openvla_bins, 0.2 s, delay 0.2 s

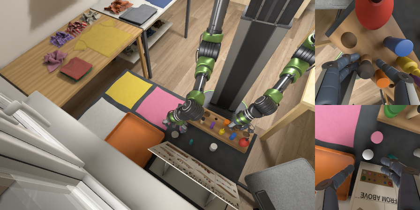R 95 125 931, 6 52 85, 97 18 -18, 62, tips 0 -40 145, 12 39 147, -12 39 146. L 461 132 997, 9 52 85, -98 19 -2, 37, tips 0 28 145, 12 -27 146, -12 -27 147. Base. Camera 1000, -7 -52 -85

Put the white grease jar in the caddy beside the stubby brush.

128 128 128 128 128 128 125 128 128 128 128 128 128 128 128 128 127 124 123 128 128 128 87 128 128 128 128 128 128 128 128 128 128 128 128
